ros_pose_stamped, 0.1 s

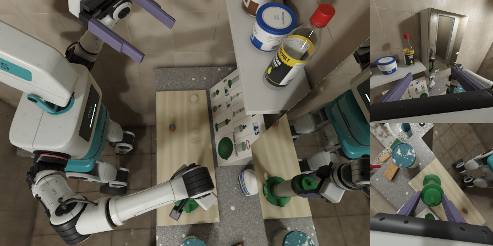R 541 -260 275, 0 0 -100, -74 67 0, 68. L 422 27 669, 85 -43 -32, -38 -90 19, 128. Base. Camera 497 -325 1048, 1 38 -93, 100 6 3
right_pose: {position: {x: 0.5412, y: -0.2603, z: 0.2754}, orientation: {x: -0.405, y: 0.914, z: -0.001, w: 0.001}}
right_gripper: {position: 0.0680}
left_pose: {position: {x: 0.4222, y: 0.0274, z: 0.6686}, orientation: {x: 0.805, y: -0.108, z: 0.551, w: 0.190}}
left_gripper: {position: 0.1280}
base: {forward: 0.0000, left: 0.0000, turn_left: 0.000}

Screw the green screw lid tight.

right_pose: {position: {x: 0.5414, y: -0.2594, z: 0.2764}, orientation: {x: -0.453, y: 0.892, z: -0.001, w: 0.001}}
left_pose: {position: {x: 0.4214, y: 0.0278, z: 0.6687}, orientation: {x: 0.805, y: -0.108, z: 0.551, w: 0.190}}
base: {forward: -0.0003, left: 0.0001, turn_left: 0.000}
